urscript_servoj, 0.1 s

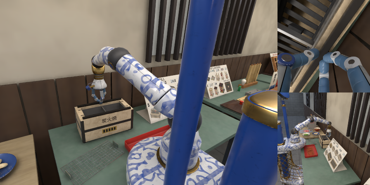R joints -24 58 -35 59 31 71 -5, 660 83 165, 0 0 -100, 100 -4 0, 6, tips 0 -18 146, 4 5 145, -8 5 143. Torso joints 576. Base. Camera -251 401 625, 77 -51 -38, -54 -84 5
servoj([-0.4172, 1.0083, -0.6044, 1.0264, 0.5326, 1.2450, -0.0804])
rq_move(244)
set_thumb([0.000, -0.018, 0.146])
set_index([0.004, 0.005, 0.145])
set_middle([-0.008, 0.005, 0.143])
set_torso([0.576])
set_base([0.000, 0.000, 0.0000])

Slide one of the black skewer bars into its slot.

servoj([-0.3940, 1.0311, -0.5944, 0.9553, 0.5244, 1.3150, -0.0892])
rq_move(255)
set_thumb([0.000, -0.003, 0.139])
set_index([-0.010, -0.007, 0.134])
set_middle([0.004, -0.003, 0.135])
